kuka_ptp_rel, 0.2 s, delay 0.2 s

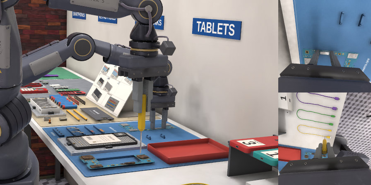R joints 41 -2 22 94 -18 82 -123, 348 -402 1075, 0 0 -100, -96 -27 0, 15. L joints -12 68 -20 38 -1 77 95, 673 160 865, 0 0 -100, -100 -1 0, 36. Torso joints 471. Base. Camera -86 -1355 1301, 40 90 -18, 92 -40 4

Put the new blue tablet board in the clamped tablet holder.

R: GRIP(0.0)
L: PTP_REL {A1 0.04, A2 0.12, A3 0.01, A4 -0.12, A5 0.01, A6 0.00, A7 0.00}
L: GRIP(0.0)
